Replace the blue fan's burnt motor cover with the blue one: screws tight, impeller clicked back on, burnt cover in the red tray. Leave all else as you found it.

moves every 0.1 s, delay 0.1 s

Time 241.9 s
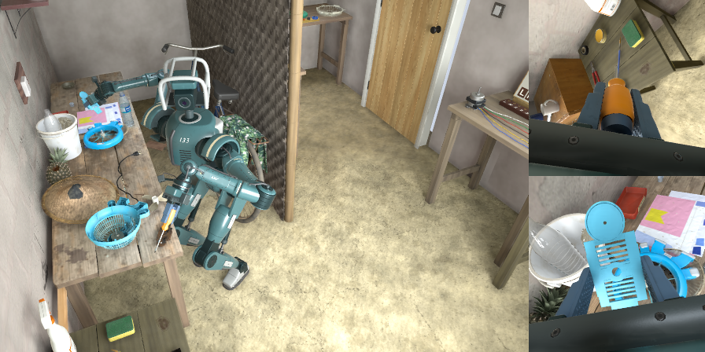C538 R257765747430558541551501586058e363734759 L404766516463569438535572560030e493759544

R503510448498487498500e485515502 L500500500
R504511443498486497500e483506500
R504511442497486497500
R504511443497486498500
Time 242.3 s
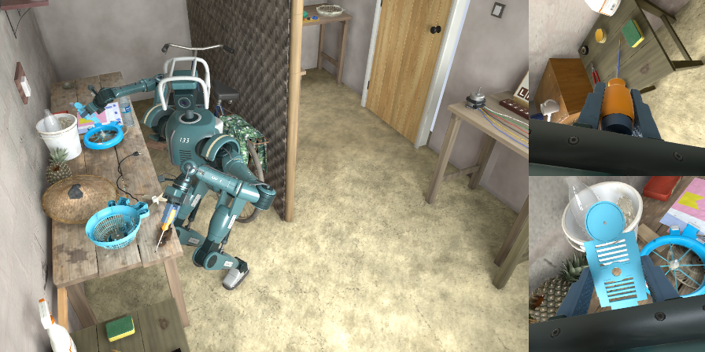C538 R258769725426562525533502594058e356741760 L404765516463569438535572560030e493759544

R504511443497486499500
R504510443497485499500
R504510443497485499500
R505511443498486499500
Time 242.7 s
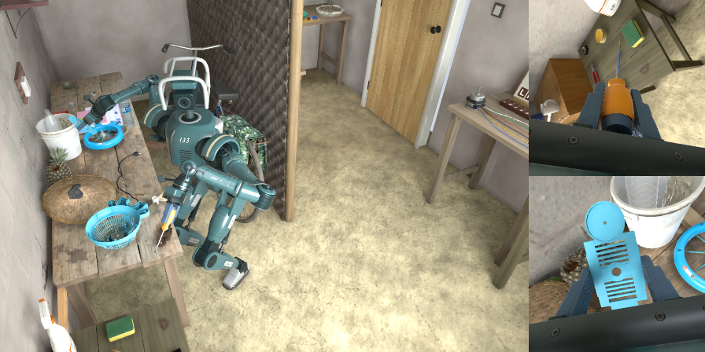C538 R259774700423564506513505599058e346742758 L404766516463569438535572560030e493759544

R505511443498486500500
R505510444497485500500
R505509444497485500500
R505509443497486501500
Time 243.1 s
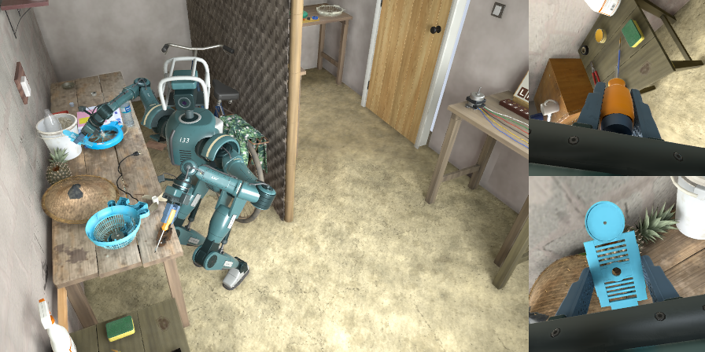C538 R260778676424564488492509599058e331744753 L404766516463569438535572560030e493759544

R505510443497486501500
R507510443498486501500
R509509444499486501500
R512508445500486501500
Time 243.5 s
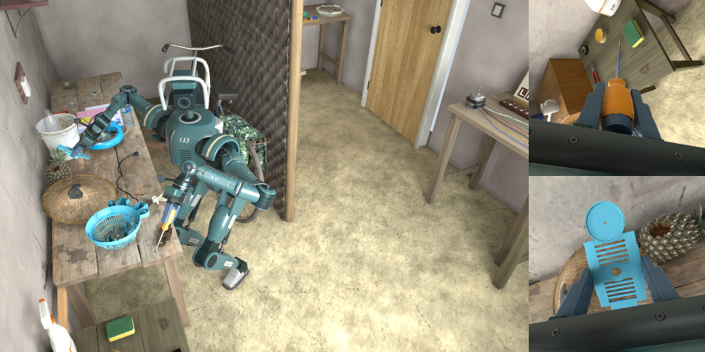C538 R263782651428563471471512595058e314749743 L404766516463569438535572560030e493759544

R514508446501486500500
R517509446502486500500
R519509448503487499500
R523508449504487499500e476518455
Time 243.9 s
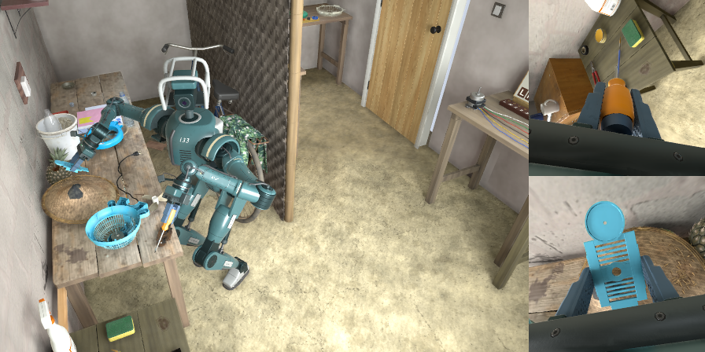C538 R270787625437564457450509586058e297761722 L404766516463569438535572560030e493759544

R526507450505487498500e480515450
R529506452506487498500e484513447
R533507455508487497500
R536506458509487496500
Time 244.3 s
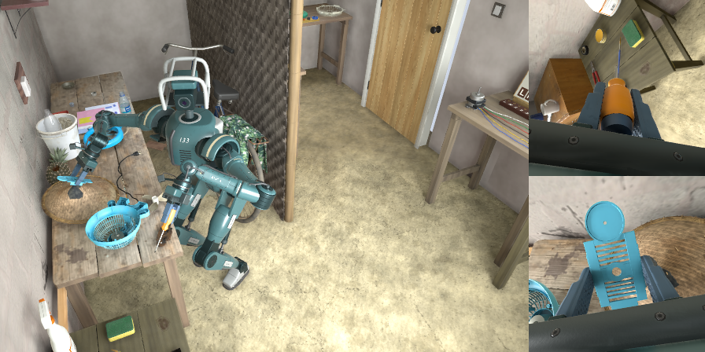C538 R280790606446569452437504577058e290766706 L404765516463569438535572560030e493759544

R538506460511487495500
R541506463512488494500e499497443
R544505465512488494500e503493444
R545503467512487494500
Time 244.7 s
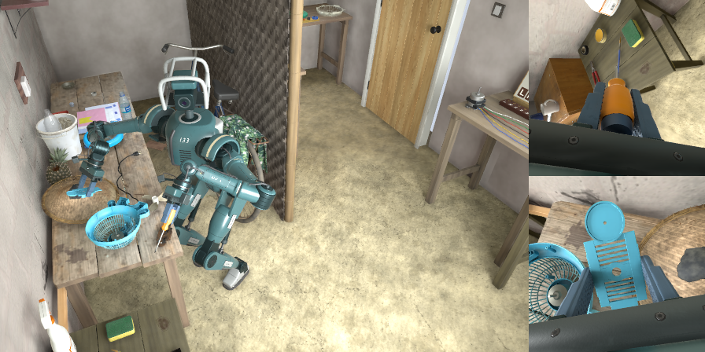C538 R297792589461581456424498564058e288768682 L404766516463569438535572560030e493759544

R546504468513487493500
R546504468513487492500
R545504468512487492500
R542509471510488493500
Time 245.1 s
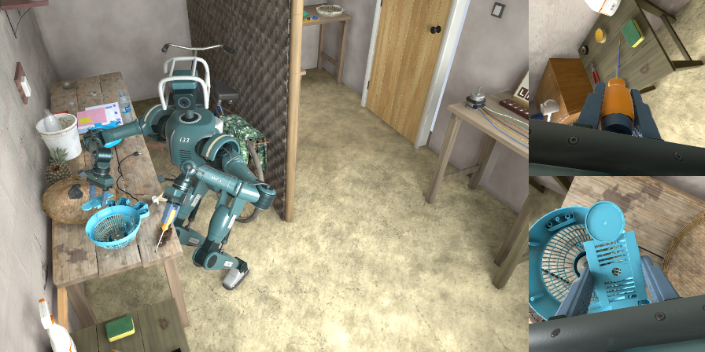C538 R316794574478592467412496548058e292765658 L404766516463569438535572560030e493759544

R537516475508489493500
R525524482505492495500
R513530490502496497500
R505529496
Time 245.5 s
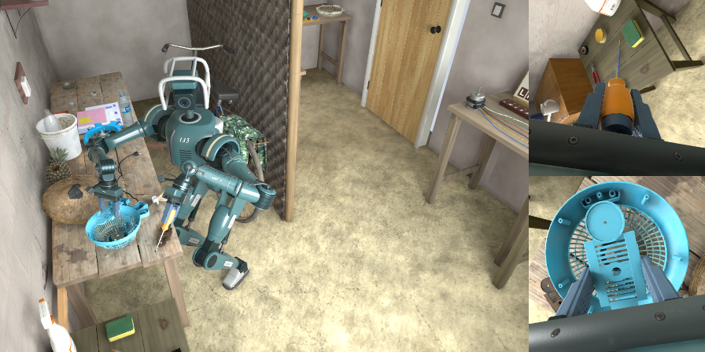C538 R329802564490596475406500535058e300767643 L404766516463569438535572560030e493759544

R501522499500500500500
R500511500500500500500
hold
hold
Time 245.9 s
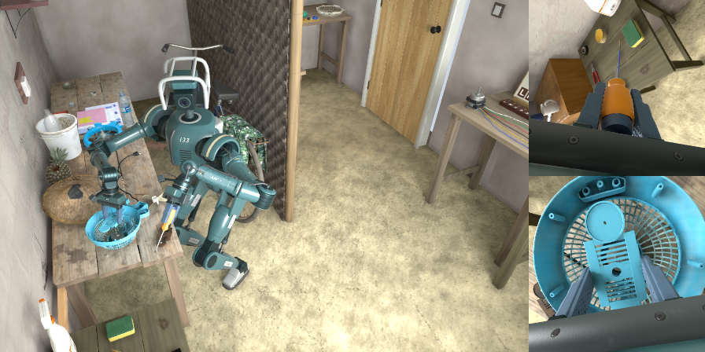C538 R330810564491596475406500534058e301772643 L404766516463569438535572560030e493759544

hold
hold
R500507500
R499514500
R499520500
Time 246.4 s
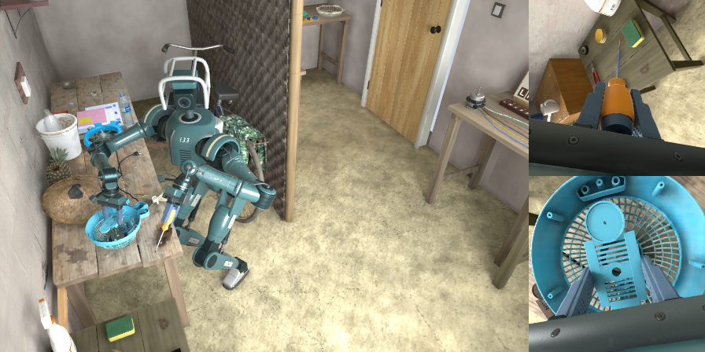C538 R330812564491596475406500534058e301772643 L404766516463569438535572560030e493759544

R499521500
R500521500
R500518500
R500515500
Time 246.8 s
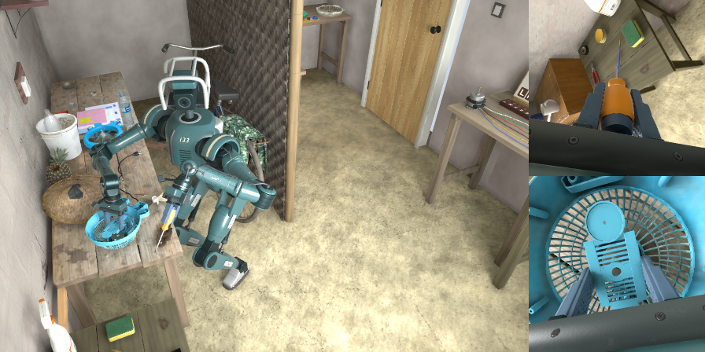C538 R330821564491596475406500534058e301776644 L404766516463569438535572560030e493759544

R500511500
R500506500
hold
hold
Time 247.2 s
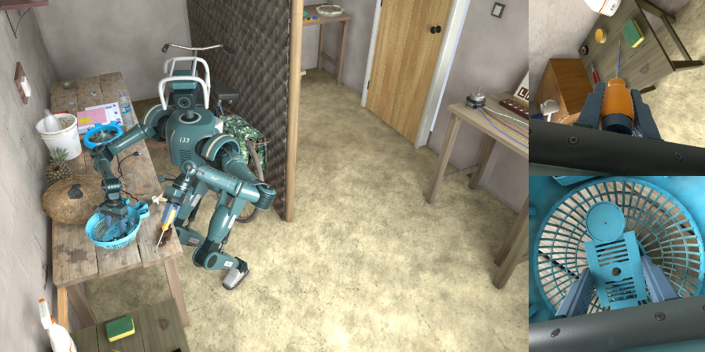C538 R330824564491596475406500534058e302779645 L404766516463569438535572560030e493759544

R501500500501500500500
R501501500
R500502500
R500504500
R500505500
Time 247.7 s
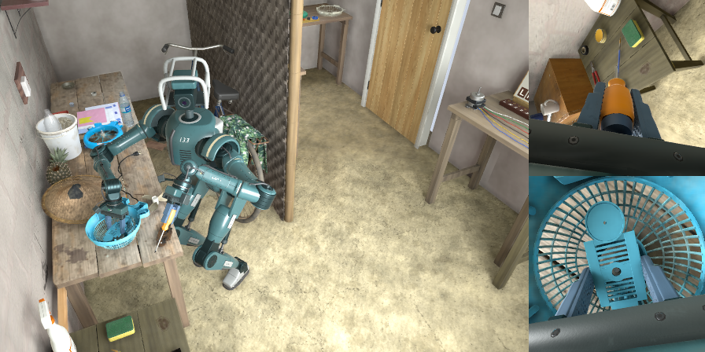C538 R330825564491597476406500534058e302779644 L404766516463569438535572560030e493759544

R500505500
R500504500
R500504500
R500503500
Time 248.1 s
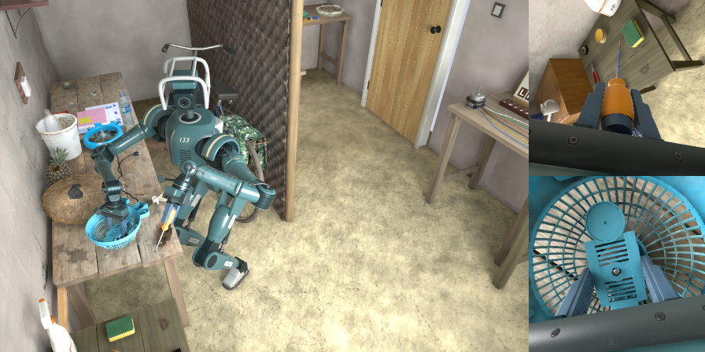C538 R330827564491597476406500534058e302780644 L404766516463569438535572560030e493759544

hold
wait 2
R500501500
R500502500
R500503500
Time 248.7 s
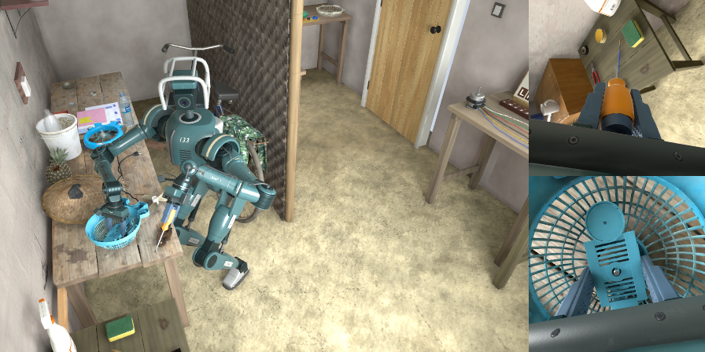C538 R330828564491597476406500534058e302780644 L404766516463569438535572560030e493759544

R500503500
R500503500
R500504500
R500505500
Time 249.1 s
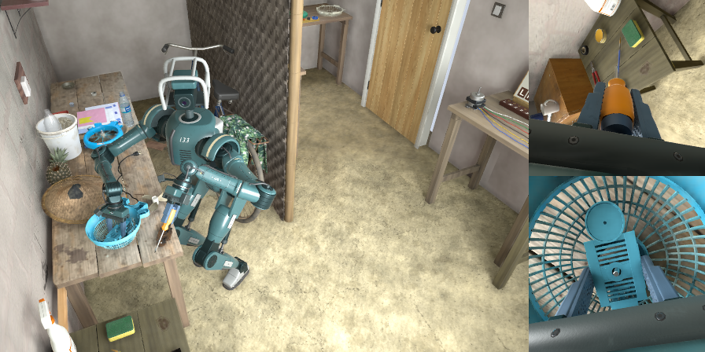C538 R330829564491597476406500534058e302781644 L404765516463569438535572560030e493759544

R500500500
hold
hold
hold
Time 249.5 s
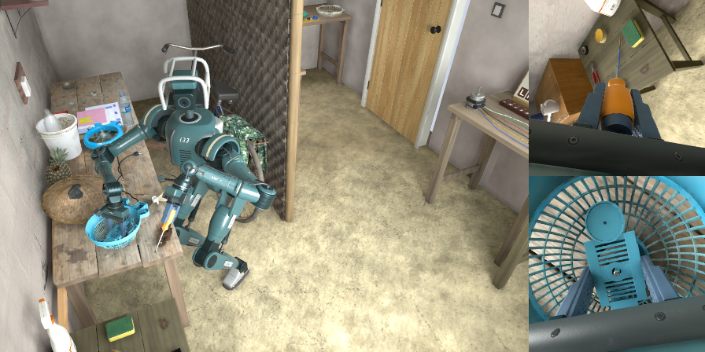C538 R330829564491597476406500534058e302781644 L404766516463569438535572560030e493759544

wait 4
R500499500
hold
hold
hold
R500502499
R500503499
R501504500
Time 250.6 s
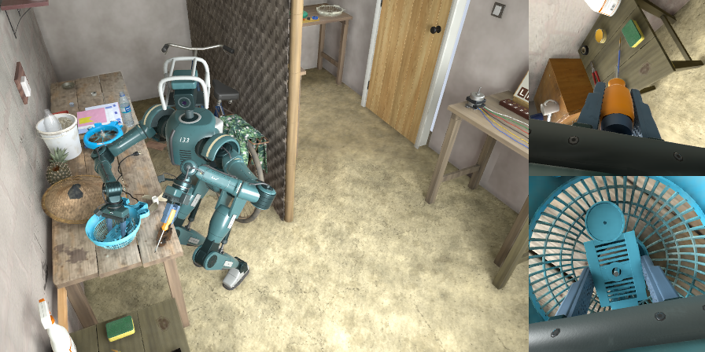C538 R330829564491597476406500534058e302781644 L404766516463569438535572560030e493759544

R501505500
R500500500
hold
hold
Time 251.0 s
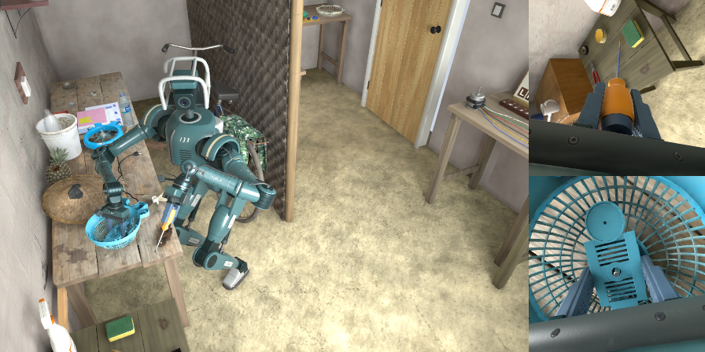C538 R330829564490597476406499534058e302781644 L404766516463569438535572560030e493759544

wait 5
R500499500
hold
hold
R500500500
R500502500
R500503500
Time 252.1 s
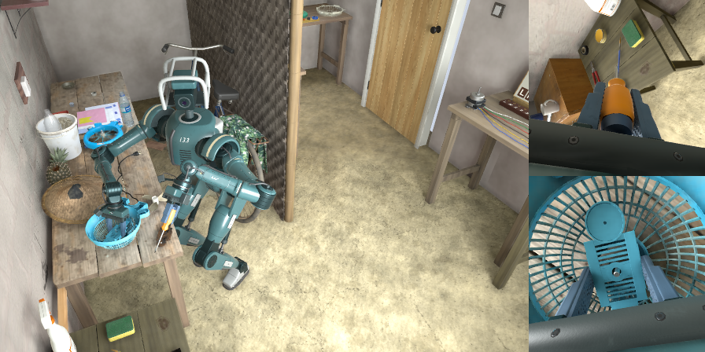C538 R330829564491597476406500534058e302781644 L404766516463569438535572560030e493759544

R500504500
R500505500
R500500500
hold
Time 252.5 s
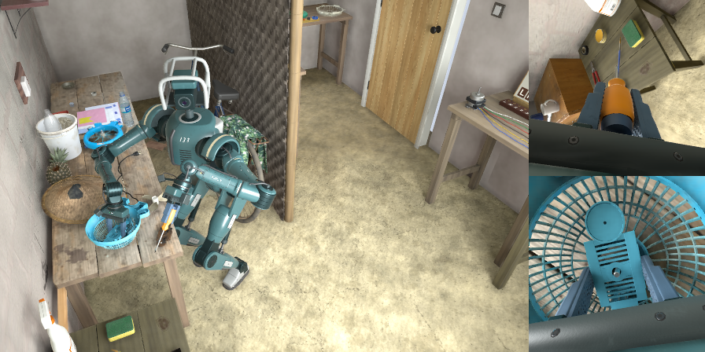C538 R330829564490597476406499535058e303781644 L404765516463569438535572560030e493759544

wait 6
R500499500
hold
R499499500
R499500501
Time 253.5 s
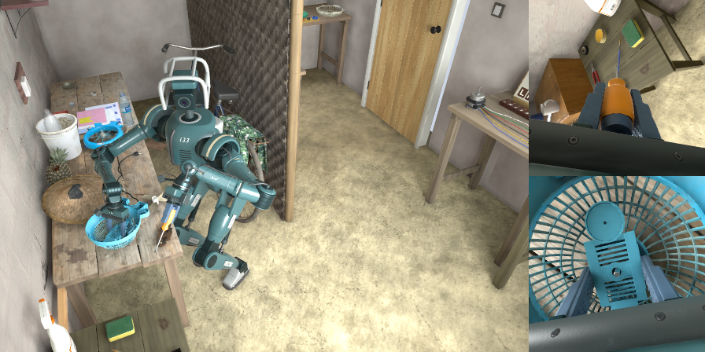C538 R330829564491597476406500534058e302781644 L404766516463569438535572560030e493759544

R500502500
R500503500
R500503500
R500503500
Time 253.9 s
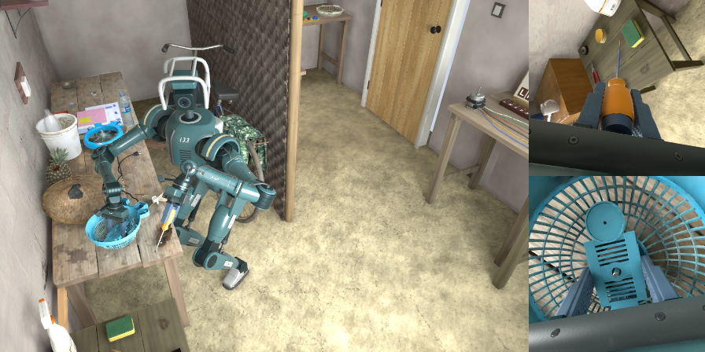C538 R330829564491597476406500534058e302781644 L404766516463569438535572560030e493759544

R500504500
R500503500
R500503500
R500503500
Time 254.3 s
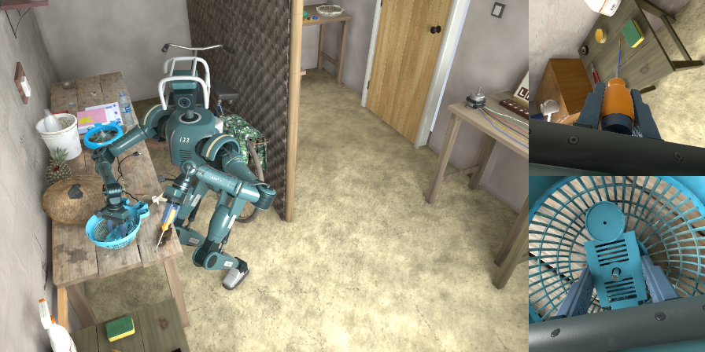C538 R330831564491597476406500534058e302781645 L404766516463569438535572560030e493759544

R500505500
hold
R500500500
hold
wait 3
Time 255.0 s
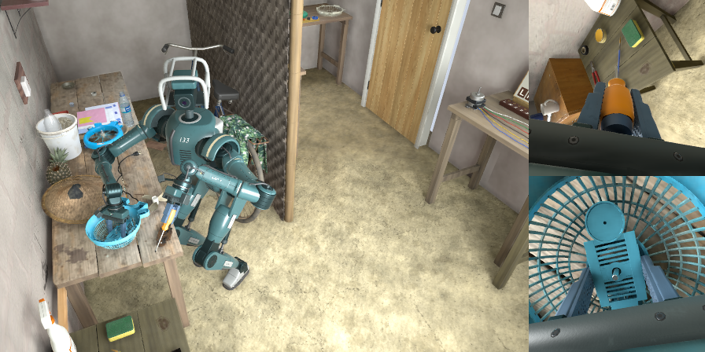C538 R330831564491597476406500534058e303781645 L404766516463569438535572560030e493759544

hold
R500500500500500500516
hold
hold
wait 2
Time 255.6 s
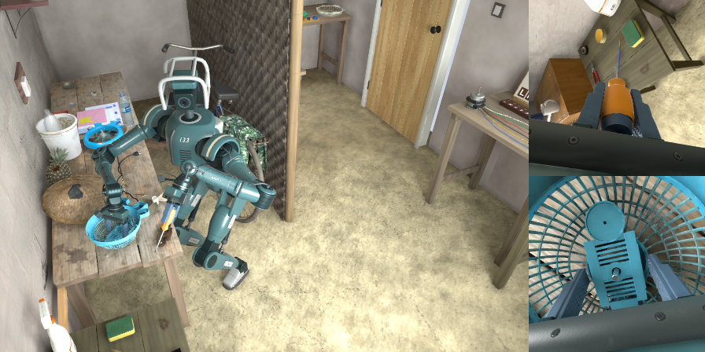C538 R330831564491597476406500534074e303781645 L404766516463569438535572560030e493759544

hold
R500489500
R500477500
R500466500
R501461501500501499494
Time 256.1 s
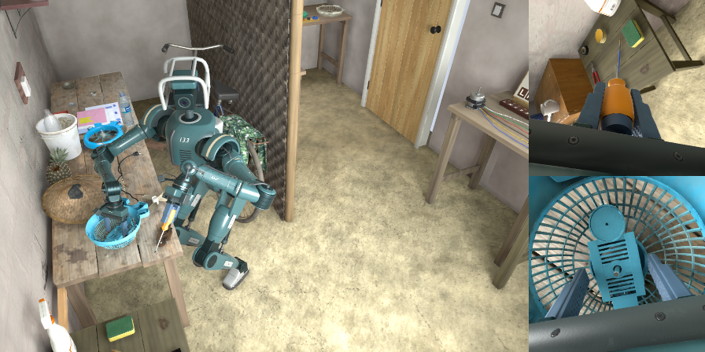C538 R330826564491597476406500534074e302779644 L404766516463569438535572560030e493759544

R503458502500506498500
R507461504500513497494
R515475506500525493500
R522491509500537490494
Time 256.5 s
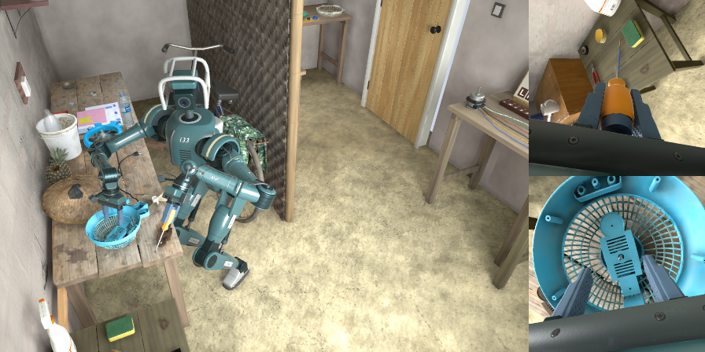C538 R332807565491597476412504547064e302772641 L404766516463569438535572560030e493759544

R524500511501542489500
R524501511501543490494e506500492
R525500511501543490500e504492492
R524500511501544491494e504490492
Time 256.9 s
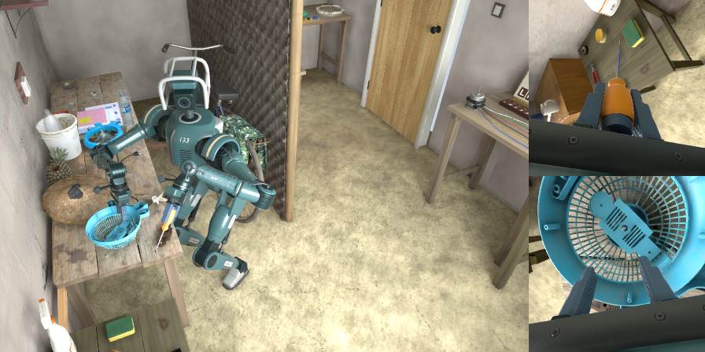C538 R341807569493598481449513585052e304774638 L404766516463569438535572560030e493759544

R524500511501544491500e504488492
R524501511501544492494e505491492
R524500511502544492500e506490491
R525500511502544492494e506490491
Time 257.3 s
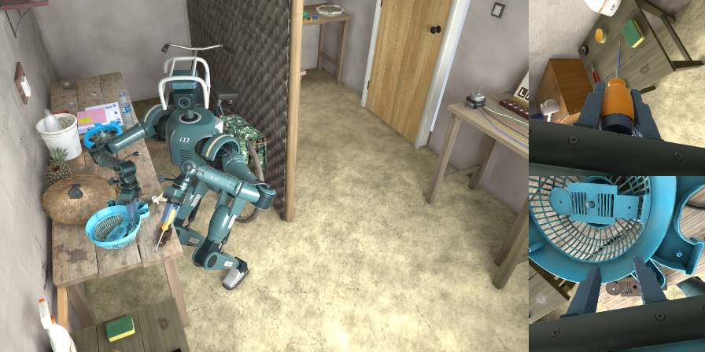C538 R352806573495599485513515598040e306769635 L404766516463569438535572560030e493758544

R524500511502544493500e506488491
R524501511502544494494e509495490
R524500510503544495500e509497490
R524500511503544495494e509493490
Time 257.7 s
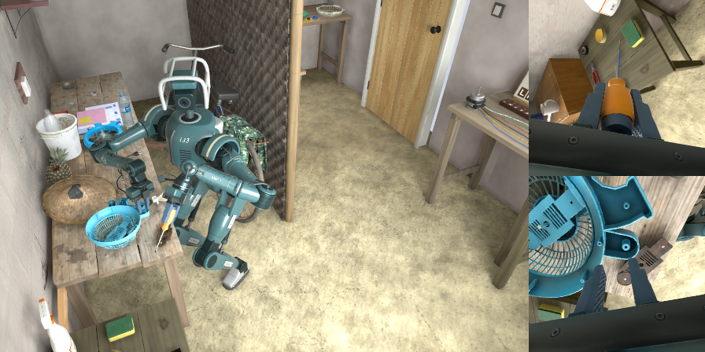C538 R362806577497599490571509570028e309766631 L404765516463569438535572560030e493759544

R524500511503545496500e510494490
R525500511503545496494e511497490
R524502511503544497500e511492490
R522506510503542498500e512495490
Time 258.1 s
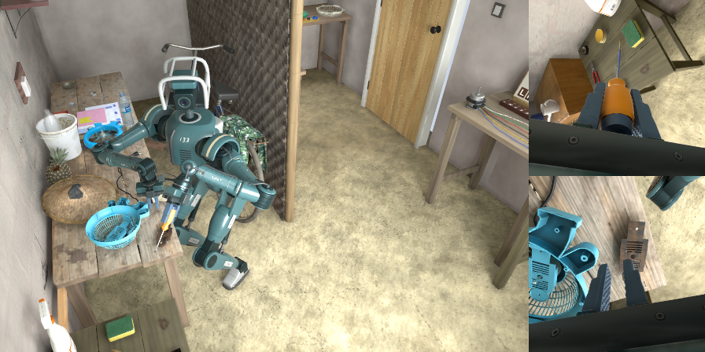C538 R373807582499600496599502512016e313764627 L404765516463569438535572560030e493758544

R516520507502530499500e509509494
R509534504501517499500e504518499
R504537501501507499500
R501533500
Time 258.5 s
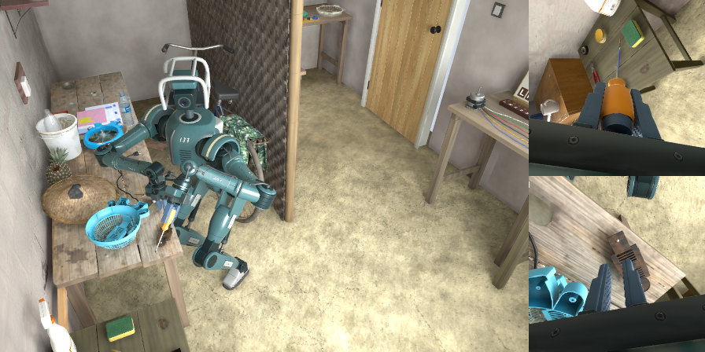C538 R380815585499600500595501468016e317766624 L404766516463569438535572560030e493759544

R500525500
R500517500
R500509500
hold
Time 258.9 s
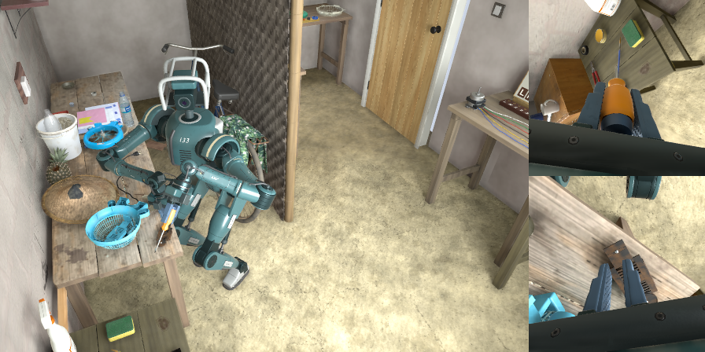C538 R380826585500600500594500466016e317772625 L404765516463569438535572560030e493759544

hold
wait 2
R500503500
R500508499
R500512499
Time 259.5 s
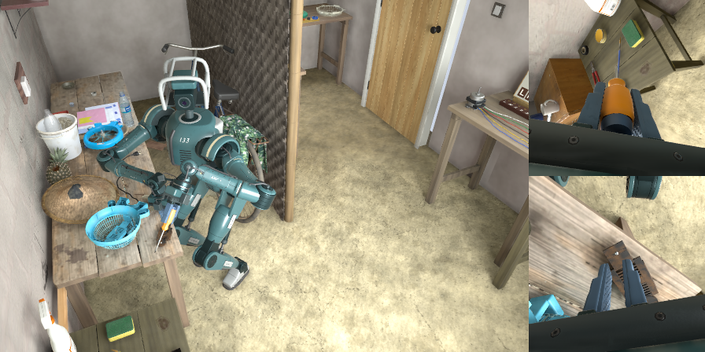C538 R380827585500600500594500466016e317772625 L404766516463569438535572560030e493759544

R500514499
R500515500
R500514500
R500511500
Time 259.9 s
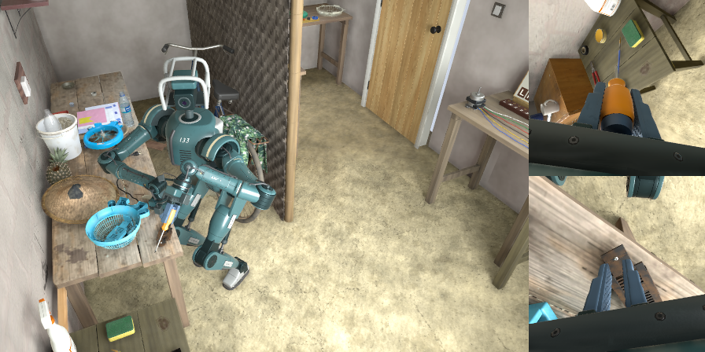C538 R380833585500600500594500466016e318775625 L404766516463569438535572560030e493759544

R500509500
R500506499
R500503499
R500502500
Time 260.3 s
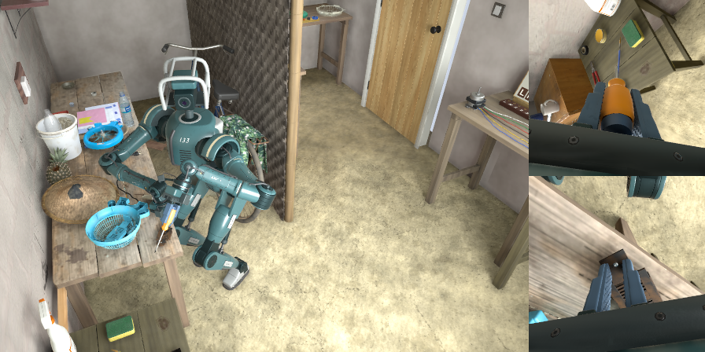C538 R380837585500600500594500466016e318777626 L404766516463569438535572560030e493759544

R500501500
hold
hold
hold
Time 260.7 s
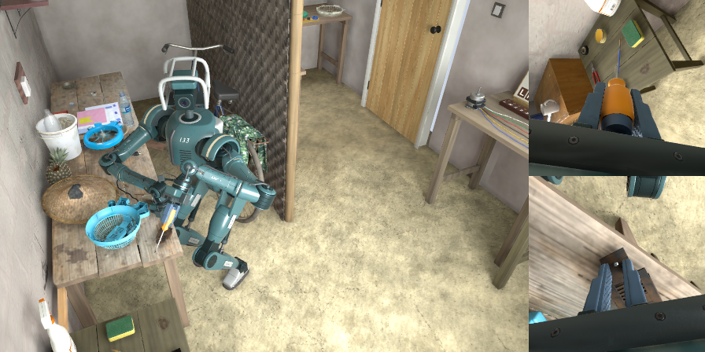C538 R380837584500600500594500466016e318778626 L404766516463569438535572560030e493759544

R500500500500501500497
hold
R500500500500500500497
hold
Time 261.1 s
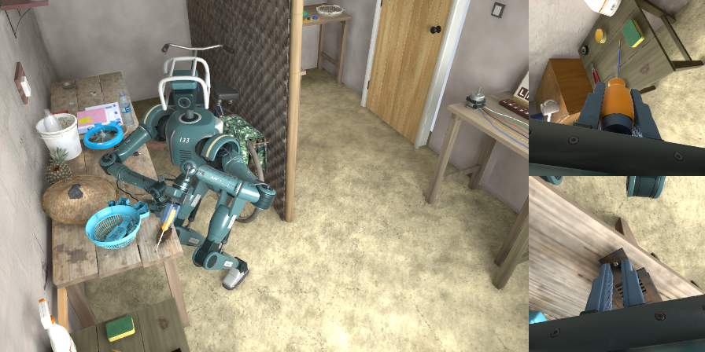C538 R380837584500600500594500465013e318778626 L404766516463569438535572560030e493759544

R500500500500500500497
hold
R500500500500500500497
hold
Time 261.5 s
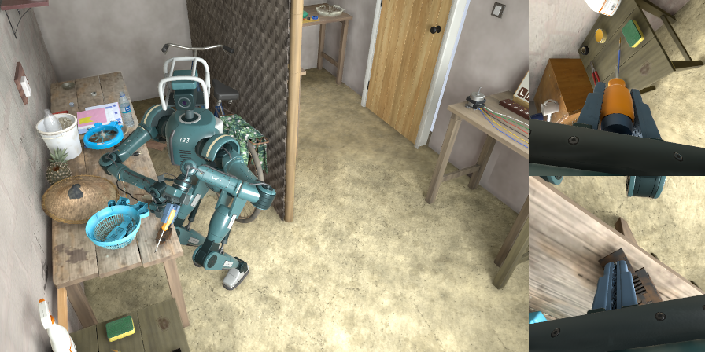C538 R380837584500600500594500466003e318778626 L404766516463569438535572560030e493759544

hold
hold
R500500500500500500514
hold
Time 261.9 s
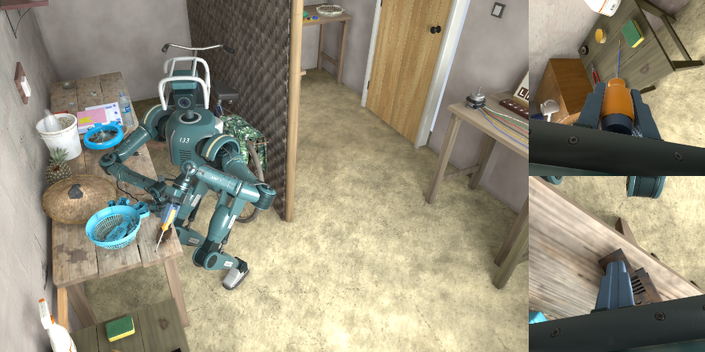C538 R380837584500600500594500466000e318778626 L404766516463569438535572560030e493759544

hold
hold
hold
hold
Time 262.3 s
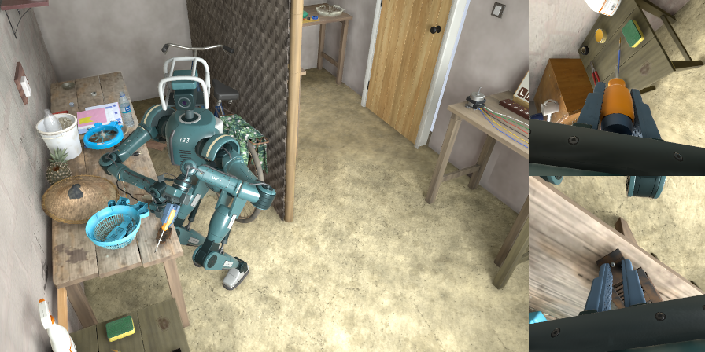C538 R380837584500600500594500466014e318778626 L404766516463569438535572560030e493759544

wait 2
R500497500
R500493500
R500490500
R500491500
